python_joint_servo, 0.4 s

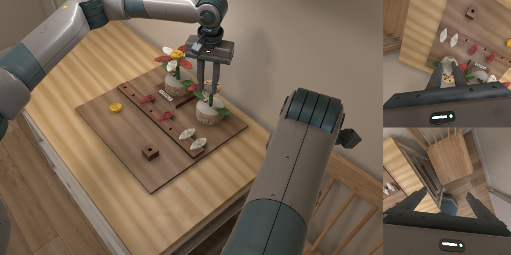R joints 109 5 -94 63 -72 96 -121, 681 29 277, 0 0 -100, 0 -100 0, 128. L joints 107 63 -101 87 97 -95 -88, 608 505 183, 0 0 -100, -93 37 0, 30. Torso joints 621. Base. Camera 495 -268 862, 6 67 -74, 100 -8 0
right.servo_j([1.899, 0.083, -1.640, 1.108, -1.261, 1.679, -2.111])
right.gripper.move(0.128)
left.servo_j([1.863, 1.104, -1.759, 1.524, 1.697, -1.650, -1.541])
left.gripper.move(0.030)
torso.move(0.621)
base.move(0.000, 0.000, 0.000)

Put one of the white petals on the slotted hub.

left.servo_j([1.848, 1.105, -1.759, 1.517, 1.690, -1.637, -1.556])
left.gripper.move(0.020)
